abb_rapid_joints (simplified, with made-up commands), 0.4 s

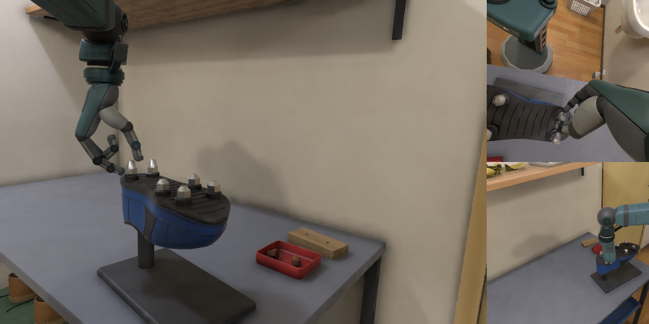R joints -61 21 75 84 -106, 339 427 216, 59 -14 -80, -78 19 -60, 12, tips 15 28 124, 16 66 125, 7 44 72. Torso joints 468. Base. Camera 209 -186 328, 51 84 -17, 86 -51 4
MoveAbsJ [-60.9,21.2,75.3,83.5,-105.6], v10, fine, tool0;
g_MoveTo 12.1;
Set_thumb [14.7,27.7,124.1];
Set_index [15.6,65.9,125.0];
Set_middle [6.6,43.5,72.0];
Set_torso [467.7];
Set_base [0.0,0.0,0.0];

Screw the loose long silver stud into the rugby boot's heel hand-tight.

MoveAbsJ [-60.8,18.7,78.9,82.6,-126.2], v40, fine, tool0;
g_MoveTo 12.5;
Set_index [15.5,65.8,124.9];
Set_middle [6.6,43.7,73.8];
